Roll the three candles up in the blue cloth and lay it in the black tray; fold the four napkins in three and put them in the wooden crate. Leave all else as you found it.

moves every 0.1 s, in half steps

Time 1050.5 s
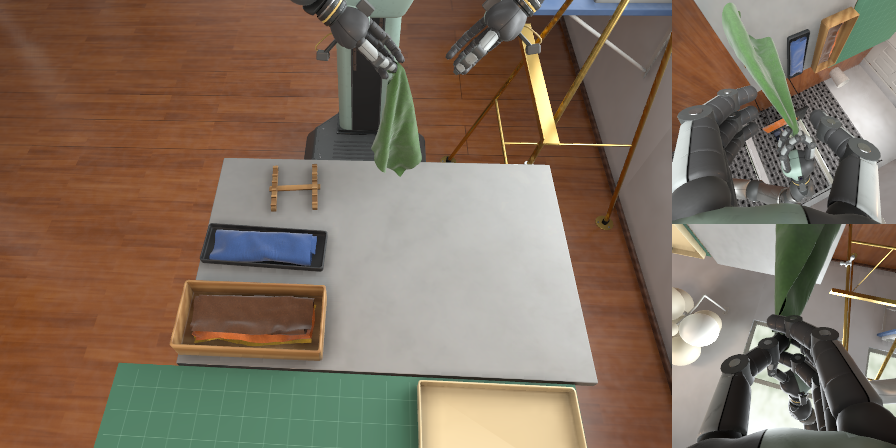C558 R522673458573563474506531595000t500497644i523492643m500510650r477495643e420640537 L558675460431569477481452414057t500538645i523463647m500463646r477463647e639653541

hold
hold
hold
hold
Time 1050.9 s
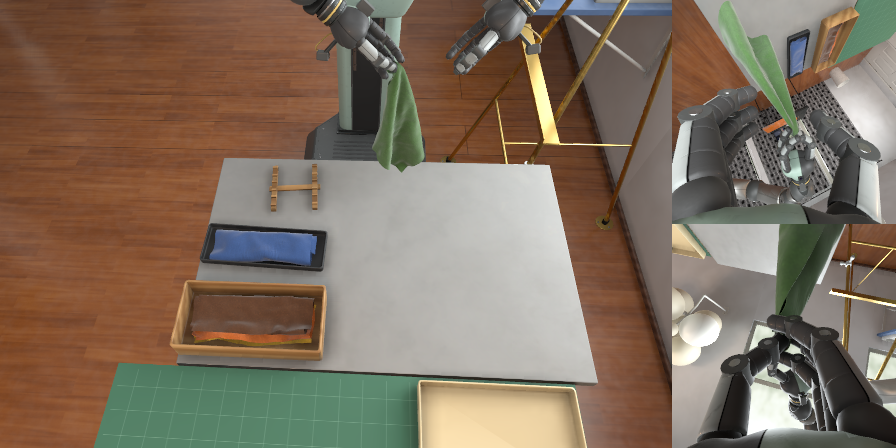C558 R522673458573563474506531595000t500497644i523492643m500510650r477495643e420640537 L558675460431569477481452414057t500538645i523463647m500464646r477463647e639653541

hold
hold
hold
hold
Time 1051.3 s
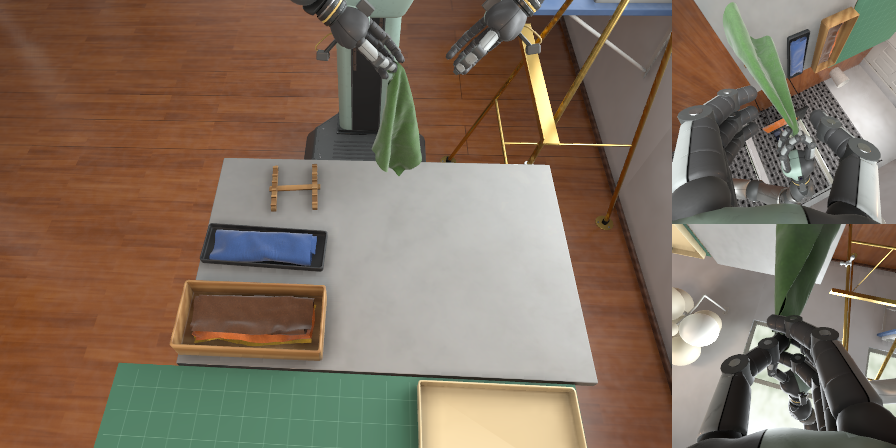C558 R522673458573563474506531595000t500497644i523492643m500510650r477495643e420640537 L558675460431569477481452414057t500538645i523463647m500463646r477463647e639653541

hold
hold
hold
hold
